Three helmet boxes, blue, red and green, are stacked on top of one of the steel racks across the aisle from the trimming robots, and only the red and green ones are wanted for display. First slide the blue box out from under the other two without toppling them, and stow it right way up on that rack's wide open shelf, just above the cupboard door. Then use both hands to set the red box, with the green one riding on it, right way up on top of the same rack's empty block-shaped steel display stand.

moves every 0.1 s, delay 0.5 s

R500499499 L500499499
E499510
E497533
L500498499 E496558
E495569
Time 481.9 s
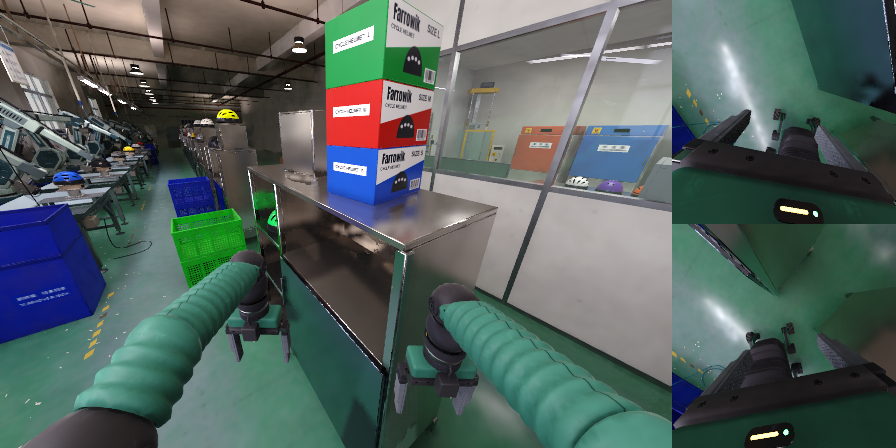C523 R546636320500600500600500498110e548555243 L453636348500600500600500498110e450563269 E501523

E496559
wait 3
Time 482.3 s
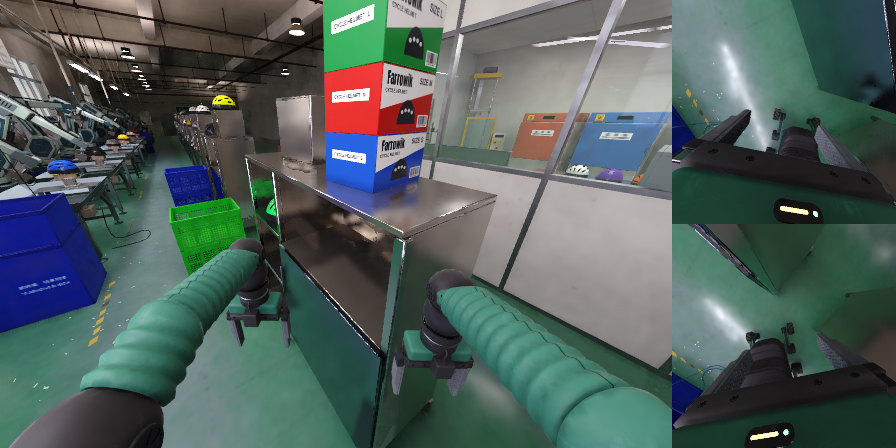C530 R545633321500600500600500499110e548553244 L451633347500600500600500499110e449560269 E501529

hold
hold
hold
hold
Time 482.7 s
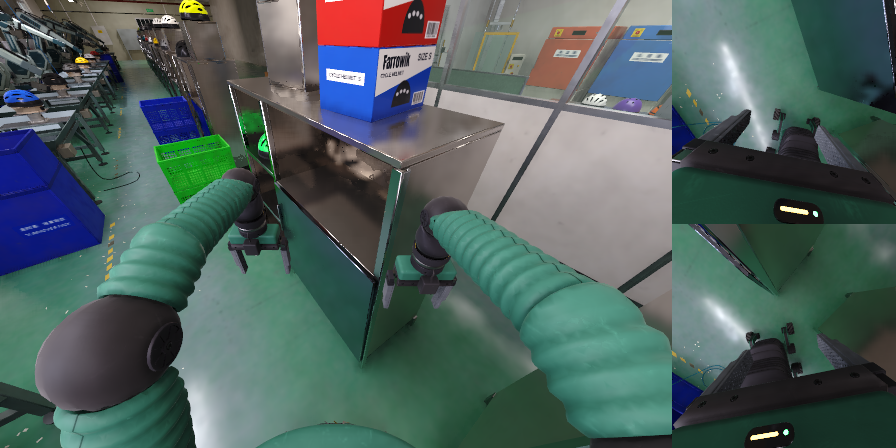C542 R544628323500600500600500500110e548548246 L450628348500600500600500500110e449556270 E500541

R500497499 L500498499
R500494499e500496501 L500495499e500496501
R500490499e500491501 L500489499e500491501
R500485499e500486501 L500484499e500486501
R500481499e500482501 L500480499e500482501
R500476499e500479501 L500476499e500479501
R500472499e500478500 L500473499e500478501
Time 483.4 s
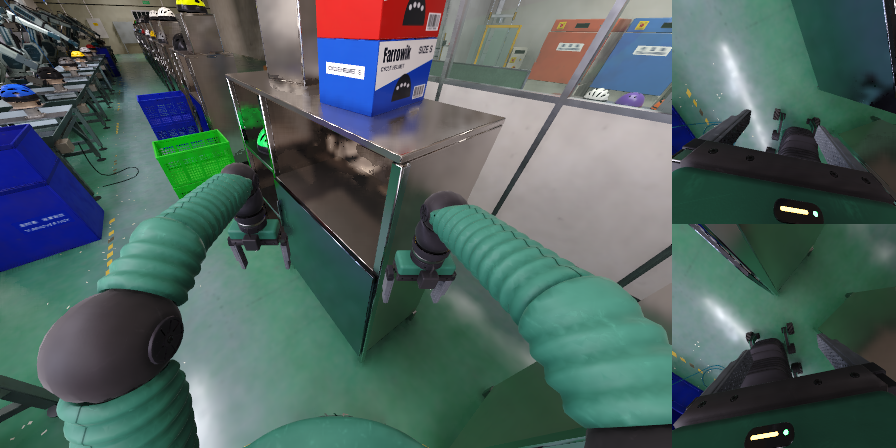C542 R544628323500600500600500500110e548548246 L450628348500600500600500500110e449555270 E500541

R500472499e500478500 L500472499e500479501
R500475499e500479501 L500475499e500479501
R500478499e500479501 L500478499e500479501
R500478499e500479501 L500478499e500479501
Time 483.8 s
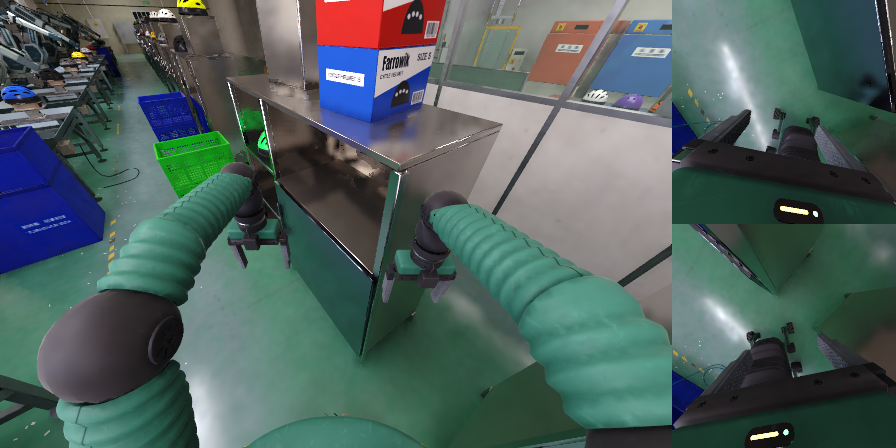C542 R544628323500600500600500500110e548547245 L450628348500600500600500500110e449554270 E500541

R500477499e500479501 L500477499e500479501
R500478499e500479501 L500478499e500479501
R500478499e500479501 L500478499e500479501
R500479499e500479501 L500478499e500479501
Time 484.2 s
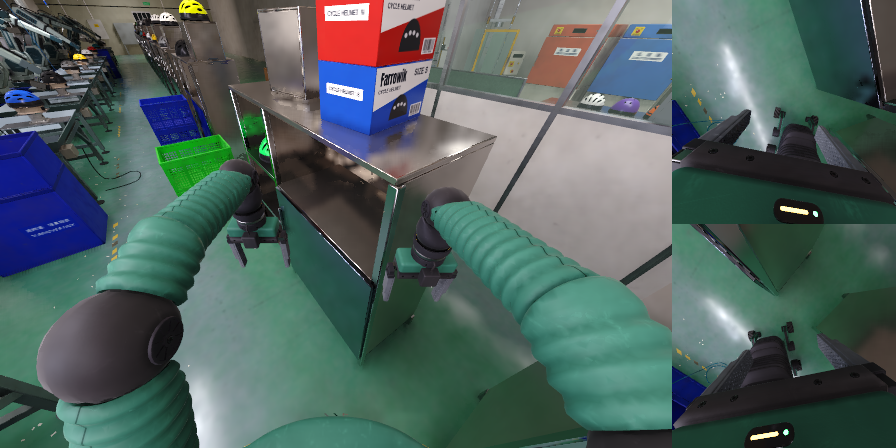C542 R544626323500600500600500500110e548547245 L450626348500600500600500500110e449554270 E500541

R500478499e500479501 L500477499e500479501
R500477499e500479501 L500477498e500479501
R501476499e500479501 L500477498e500479501
R501478498e500479501 L500478499e500479501
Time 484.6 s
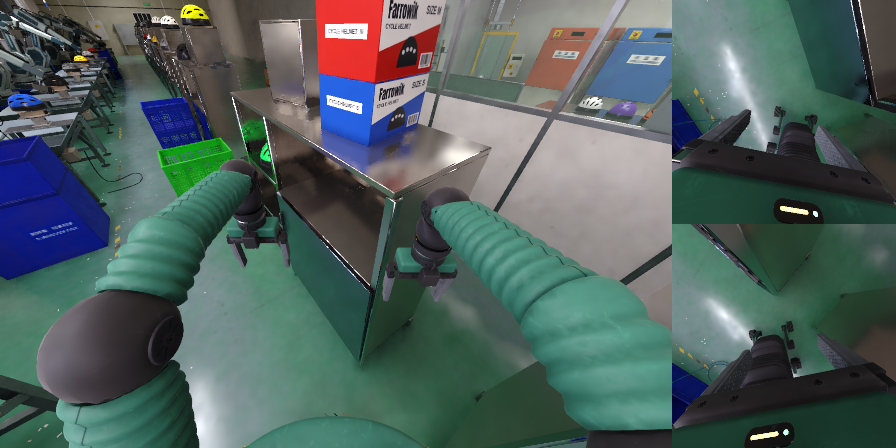C542 R544626323500600500600500500110e548547245 L450627348500600500600500500110e449554270 E500541

R500478498e500479501 L500477499e500479501
R499478499e500479501 L500478499e500479501
R500477499e500479501 L500477499e500479501
R500478499e500479501 L500478499e500479501
